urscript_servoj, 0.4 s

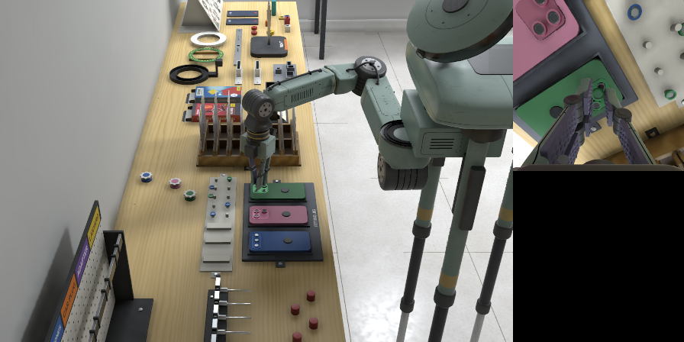R joints 88 104 -83 121 105 -88 -24, 594 -177 63, 1 -1 -100, 84 -54 1, 14. Torso joints 617. Base. Camera 591 1365 1120, 0 -83 -55, -100 0 -1
servoj([1.5362, 1.8185, -1.4486, 2.1102, 1.8350, -1.5428, -0.4132])
rq_move(225)
set_torso([0.617])
set_base([0.000, 0.000, 0.0000])

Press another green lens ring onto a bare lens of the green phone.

servoj([1.5851, 1.8293, -1.4534, 2.1556, 1.8476, -1.5244, -0.2987])
rq_move(238)
